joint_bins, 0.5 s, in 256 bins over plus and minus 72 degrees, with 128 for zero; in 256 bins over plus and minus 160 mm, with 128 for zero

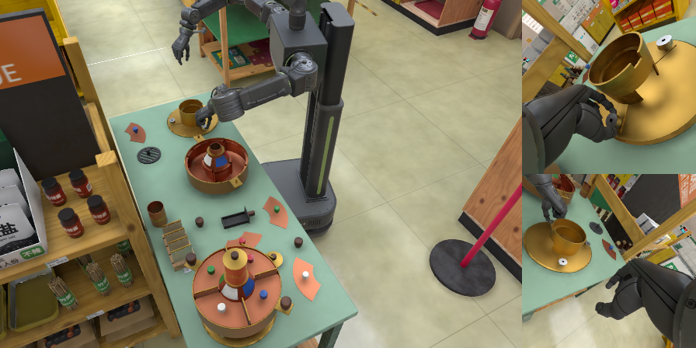R joints 106 72 -111 107 103 -46 -17, 505 -281 172, 0 0 -100, 69 72 0, 17, tips 13 19 104, 13 60 106, 6 36 62, -8 33 56, -18 33 50. L joints 89 25 -121 119 31 -69 105, 450 30 31, 3 2 -100, -98 18 -2, 7, tips 5 -25 104, 21 -53 105, 6 -37 60, -8 -33 55, -18 -32 49. Torso joints 665. Base. Camera 453 1388 1170, -13 -66 -74, -98 18 1

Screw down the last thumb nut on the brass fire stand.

128 128 128 128 128 128 128 53 128 128 128 128 128 128 128 128 128 128 128 128 128 128 128 128 128 128 128 128 128 128 14 120 137 130 135 119 131 128 128 128 128 128 128 128 128 128 128 128 128 128
